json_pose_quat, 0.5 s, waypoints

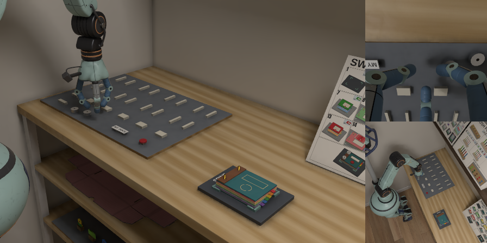R 375 117 57, 0 0 -100, 46 89 0, 36, tips 0 -26 147, 22 13 146, -23 13 146. Base. Camera -264 -878 580, 64 62 -44, 70 -71 2
{"arm": {"position": [0.375, 0.117, 0.057], "rotation": [0.001, 0.236, 0.972, -0.002], "gripper": 0.036, "thumb": [0.000, -0.026, 0.147], "index": [0.022, 0.013, 0.146], "middle": [-0.023, 0.013, 0.146]}, "base": [0.000, 0.000, 0.000]}

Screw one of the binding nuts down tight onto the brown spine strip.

{"arm": {"position": [0.369, 0.163, 0.056], "rotation": [-0.001, 0.216, 0.976, 0.000], "gripper": 0.037, "index": [0.023, 0.013, 0.147]}}
